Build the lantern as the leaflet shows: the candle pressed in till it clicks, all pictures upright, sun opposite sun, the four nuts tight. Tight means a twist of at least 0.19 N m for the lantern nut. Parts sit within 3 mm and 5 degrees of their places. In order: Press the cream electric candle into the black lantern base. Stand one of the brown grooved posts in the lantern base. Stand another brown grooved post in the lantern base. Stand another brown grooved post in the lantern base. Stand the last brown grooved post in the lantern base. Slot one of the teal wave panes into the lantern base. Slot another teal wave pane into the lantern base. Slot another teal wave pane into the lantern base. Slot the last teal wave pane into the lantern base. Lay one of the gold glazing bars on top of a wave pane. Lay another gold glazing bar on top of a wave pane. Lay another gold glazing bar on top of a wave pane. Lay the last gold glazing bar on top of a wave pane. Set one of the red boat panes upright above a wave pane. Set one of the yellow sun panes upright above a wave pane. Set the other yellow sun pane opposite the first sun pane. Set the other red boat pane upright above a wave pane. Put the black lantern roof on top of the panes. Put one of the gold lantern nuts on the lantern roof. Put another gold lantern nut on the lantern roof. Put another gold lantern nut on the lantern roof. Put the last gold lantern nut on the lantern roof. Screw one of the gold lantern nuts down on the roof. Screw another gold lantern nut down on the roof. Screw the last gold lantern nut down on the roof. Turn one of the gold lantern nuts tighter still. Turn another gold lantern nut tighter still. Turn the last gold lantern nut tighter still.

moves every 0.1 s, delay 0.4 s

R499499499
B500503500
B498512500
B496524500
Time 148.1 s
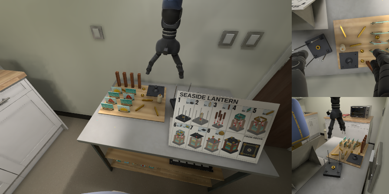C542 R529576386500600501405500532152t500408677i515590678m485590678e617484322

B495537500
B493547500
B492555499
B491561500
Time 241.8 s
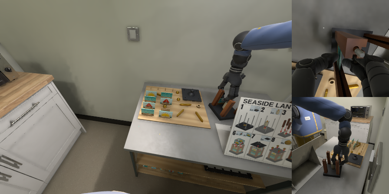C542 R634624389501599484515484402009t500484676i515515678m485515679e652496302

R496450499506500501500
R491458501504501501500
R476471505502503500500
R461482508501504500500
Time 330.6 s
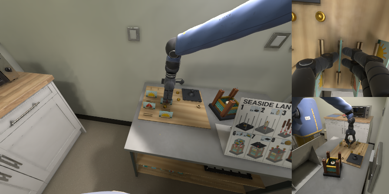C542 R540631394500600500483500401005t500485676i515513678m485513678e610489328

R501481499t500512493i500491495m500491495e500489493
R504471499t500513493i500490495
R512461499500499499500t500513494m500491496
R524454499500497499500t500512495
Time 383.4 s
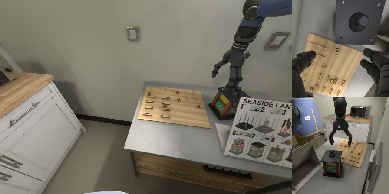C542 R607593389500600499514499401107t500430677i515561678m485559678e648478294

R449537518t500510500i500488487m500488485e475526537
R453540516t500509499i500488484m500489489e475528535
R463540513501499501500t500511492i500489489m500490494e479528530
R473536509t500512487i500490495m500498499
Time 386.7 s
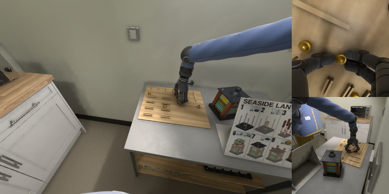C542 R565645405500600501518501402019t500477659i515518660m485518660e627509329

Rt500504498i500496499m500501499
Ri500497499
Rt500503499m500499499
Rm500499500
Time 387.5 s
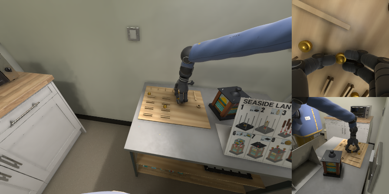C542 R565645405500600501518501402015t500479658i515518660m485515659e627509329

R503483497500498500500e502491495
R508476494500495500500i500496498m500498499e507486490
R516467489500490500500e512477483
R525460483500485500500e518471475
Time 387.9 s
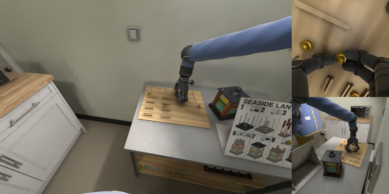C542 R565643405500600500518500402015t500479658i515518660m485515660e626507328

R532456477500480500500e522467468
R536455474500478500500t500503499e524466463
R538457473499476500500i500495498e531479462
R540458472499475500500e534486461
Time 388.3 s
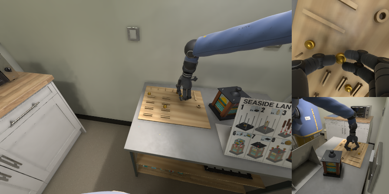C542 R570633401500600501528501404014t500479658i515518660m485514660e632497320

R542461471499474500500t500504499m500498499
R543463470499474499500e530486458
R544465469499473499500e532495458
R546468469499472499500
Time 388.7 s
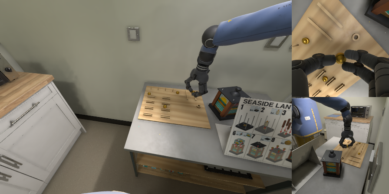C542 R586615391499600501558501418014t500479658i515517660m485514660e645485303

R547475468499471499500
R546482468499472499500
R539496472499476499500
R529511480499482499500e515505480
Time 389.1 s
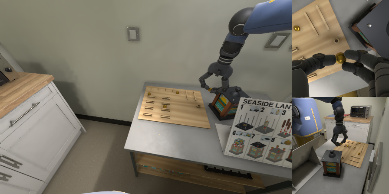C542 R604600378500600502584501446014t500480659i515518661m485514660e658480283

R517519488499489499500e511510493
R507517495499495499500e509514500
R501511497e508514502
hold
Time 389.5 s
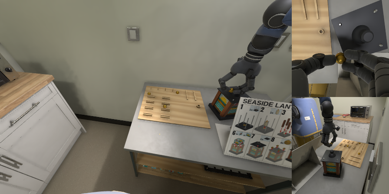C542 R622596367500600501598500481014t500480659i515518661m485514660e666479269

hold
hold
hold
R499502499
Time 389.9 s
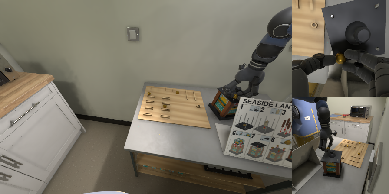C542 R625603364500600500599500488014t500480659i515518661m485514660e668483269

R499505498
R499505498
R499504498
R498503499
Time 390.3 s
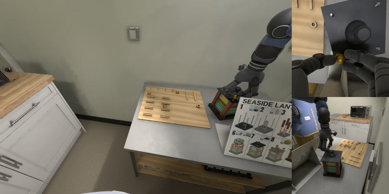C542 R625602364501600501599499487014t500480659i515518661m485514660e669484269

R498502499
hold
R499499500
hold
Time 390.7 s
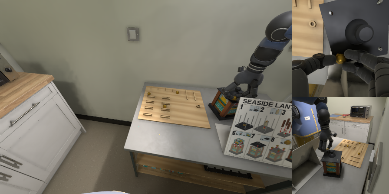C542 R625605364501600500599499487014t500480659i515518661m485514660e669485269

hold
R498498500501520500500
R498498500501540500500e505510501
R498499501500550500500
R498499501500551500500e505511503
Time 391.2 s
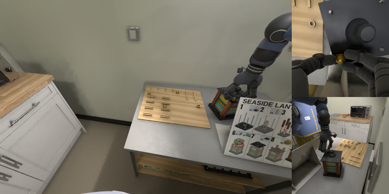C542 R625606364501600500599499487014t500479659i515517660m485514660e669485270

R498498501500551500500
R499498501500551500500t500503498i500494497e505511501
R499498501500551500500
R499498501501548500500e505510500
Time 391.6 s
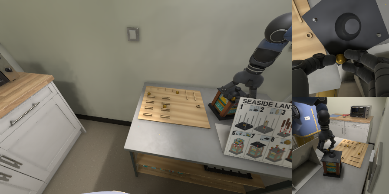C542 R625606364501600501578500438014t500480659i515518661m485515660e671489270

R499499501500532500500
R499499500500513500500
hold
hold
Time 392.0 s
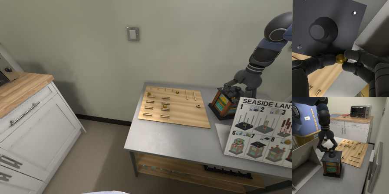C542 R625606364501600501516500401014t500480659i515518661m485515660e673492270

Rt500502499i500495497
Rt500501500i500498499m500499500
Rt500499500i500501500m500501500
Rt500498500i500502500m500502500
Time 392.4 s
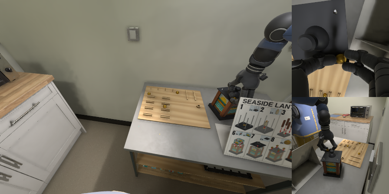C542 R625606364500600501497501400014t500480659i515518660m485515660e673493270

Rt500496500i500503500m500504500
Rt500495500i500504500m500504500
Rt500494500i500508500m500510500
R498498499i500506499m500508500
Rt500498499i500503499
hold
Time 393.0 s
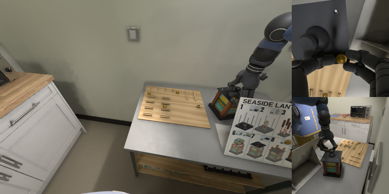C542 R625606364500600501497501400021t500476659i515521661m485518660e673493270

hold
R499493500
R499486500
R495480503500501500500
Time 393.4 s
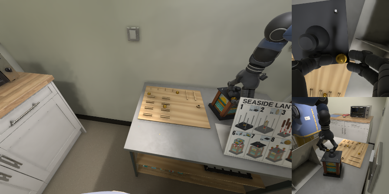C542 R625606364500600501497501400032t500472658i515526660m485526660e673493270

R490478507500502500500
R480485518500505500500
R470494530500507500500e478495534
R460505540500509500500e471499547
R455511545500510499500e468505552
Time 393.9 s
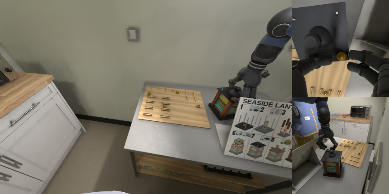C542 R624600365500600501496501400032t500472658i515526660m485526660e671490271

R454516545500510500500e467511553
R455519545501511500500e466515551
R456521544502511500500e466519549
R456523544502510500500e465522547
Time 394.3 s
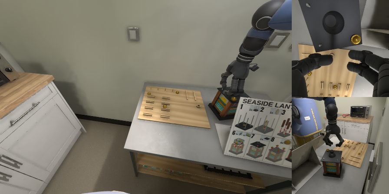C542 R611599379500600500485500401032t500472658i515526660m485526660e660489288

R456526543501510500500e463524546
R457529543501510500500e461527545
R458533541501509500500e461531542
R461535539502509500500e462533538
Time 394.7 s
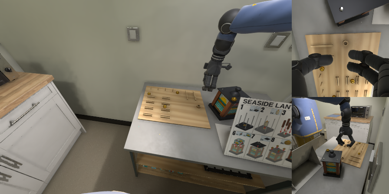C542 R591609400500600500469500405032t500472658i515526660m485526660e645495309

R468537532502508500500e468532531
R476535524502506500500
R486528513
R493518505
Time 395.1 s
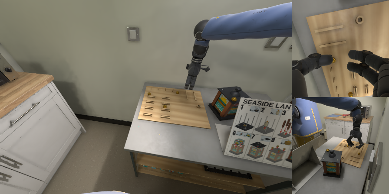C542 R576621415500600499458499409032t500472658i515526660m485526660e627506327

R498508501501501500500
R499502500
hold
hold
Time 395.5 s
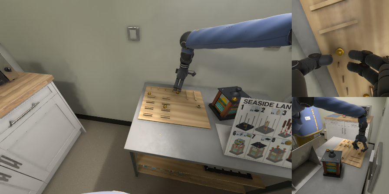C542 R567635424500600500451500413032t500472658i515526660m485526660e620515334

R500503499
R500508499
R500515499
R500518500
R499516500
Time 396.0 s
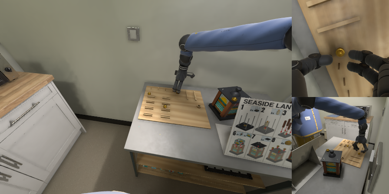C542 R567636425500600501450501413032t500472658i515526660m485526660e620516334

R499510499
R499505499
hold
hold
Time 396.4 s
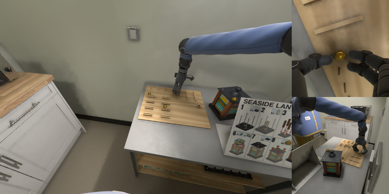C542 R568643425500600501450500413032t500472658i515526660m485526660e620521336

Rt500506500i500496500m500496500
Rt500507500
Ri500496500m500496500
Ri500496500m500496500
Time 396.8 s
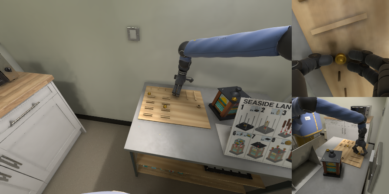C542 R568645425500600501450501413032t500472658i515526660m485526660e620522336

Rt500502501i500496501m500496501
Ri500496500m500496500
Rt500503500i500495500m500495500
Rt500498500i500498500m500495500
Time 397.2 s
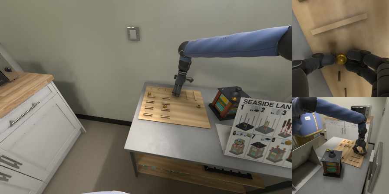C542 R568645425500600501450501413020t500479658i515522660m485522660e620522336

Ri500501500m500495500
Rt500501499i500499499m500500499
R499499499t500504498i500498499m500500499
Rm500501499
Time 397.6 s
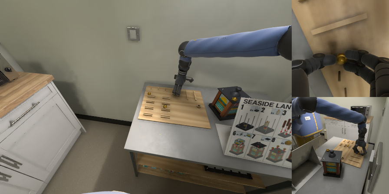C542 R568645425500600501450501413015t500480659i515518660m485517660e620522336

Rt500502500
hold
R499498499t500501500
R499495499t500502499i500498499m500499500
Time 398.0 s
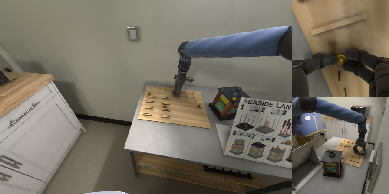C542 R568645425500600501450501413014t500480658i515517660m485516659e620522336

R499491499
R500488499
R501485499i500497499
R505478497500502501500
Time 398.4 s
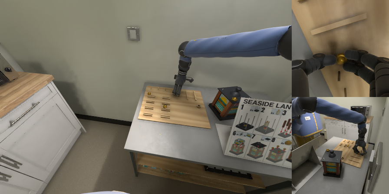C542 R568645425500600501450501413014t500480658i515518660m485516659e621521336

R512470494500506501500e511485490
R524462489500511500500
R534458484500515500500
R544457481500519500500m500498499
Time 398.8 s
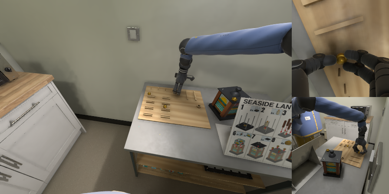C542 R570637424499600501449500414014t500480658i515517660m485516660e622518334

R549460478499521500500t500503499i500497499e528471470
R551463477499522500500e526469468
R552464477499523500500e529479468
R554468476499524500500t500503499i500496498e527480467
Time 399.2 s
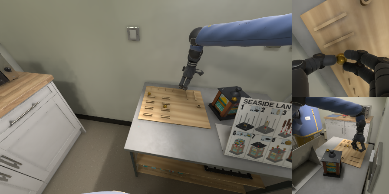C542 R582623418499600502433501426014t500480658i515517660m485516660e634509324

R555470476499524500500m500497499e523478467
R555472475499524499500e525486467
R556475475499524499500e527496468
R557481475499525500500e527500468
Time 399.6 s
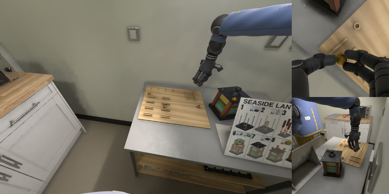C542 R604609409499600502412500452013t500481658i515517660m485516660e647497309

R557486475499525500500e520492469
R550495477499522499500e516493475
R538503482499517499500e514503483
R522511489499510499500e511511492
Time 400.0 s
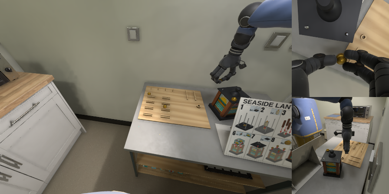C542 R628599399499600502401499485013t500481658i515517660m485516660e658493293

R510513495500505499500e506511500
R502507499
R499501499
hold
